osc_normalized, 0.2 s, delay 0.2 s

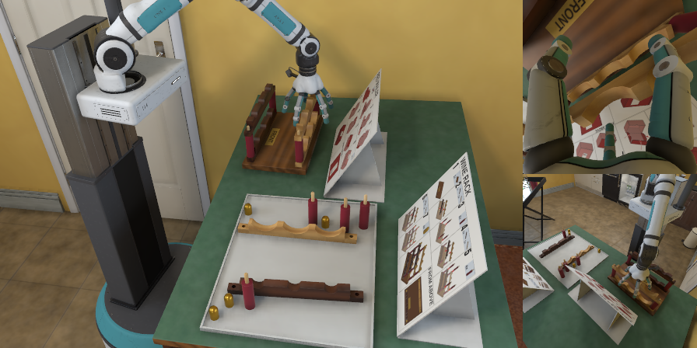R 544 370 147, 1 0 -100, 99 13 1, 158, tips 0 -89 147, 86 -28 146, 52 72 147, -53 72 147, -86 -28 146. Base. Camera 1048 -1117 1043, -35 72 -60, 92 38 -7

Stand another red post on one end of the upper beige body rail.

[-0.001, -0.016, 0.128, 0.000, 0.000, 0.000, -0.82, 0.000, 0.039, 0.005, -0.037, 0.014, 0.001, -0.026, -0.038, 0.005, 0.027, -0.038, 0.005, 0.044, 0.015, 0.001, 0.000, 0.000, 0.000]
